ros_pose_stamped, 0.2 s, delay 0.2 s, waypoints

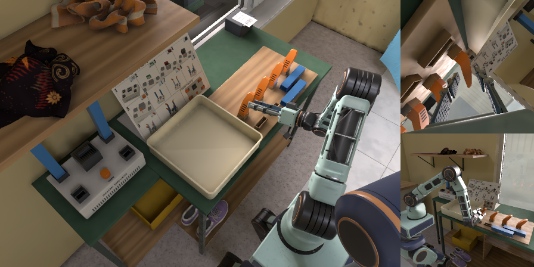R 442 -347 93, 97 16 -20, -2 83 56, 47. Base. Camera 96 402 1095, 36 -41 -84, -75 -66 0
pose: {position: {x: 0.4416, y: -0.3471, z: 0.0933}, orientation: {x: 0.172, y: 0.755, z: 0.237, w: 0.586}}
gripper: {position: 0.0470}
base: {forward: 0.0000, left: 0.0000, turn_left: 0.000}

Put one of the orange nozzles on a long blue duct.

pose: {position: {x: 0.4682, y: -0.3390, z: 0.0830}, orientation: {x: 0.170, y: 0.757, z: 0.231, w: 0.587}}
gripper: {position: 0.0477}
base: {forward: 0.0000, left: 0.0005, turn_left: 0.000}
